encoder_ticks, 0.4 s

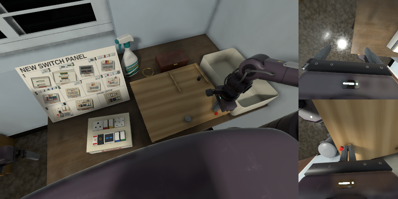R joints 92 97 -122 115 -63 -12 28, 291 -438 77, 0 0 -100, 97 -24 0, 4. L joints 94 92 -113 115 -73 -8 112, 332 420 127, 0 0 -100, 0 -100 0, 110. Torso joints 743. Base. Head -20 60. Camera 116 -23 697, 47 -17 -87, -34 -94 0
3093,3155,665,3353,1335,1909,2370,4,3120,3095,763,3360,1218,1957,3324,110,743,0,0,2048,1821,2732

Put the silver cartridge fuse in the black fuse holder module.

3110,3170,713,3404,1264,1912,2415,0,3120,3094,763,3359,1218,1957,3324,110,743,0,0,2048,1822,2732
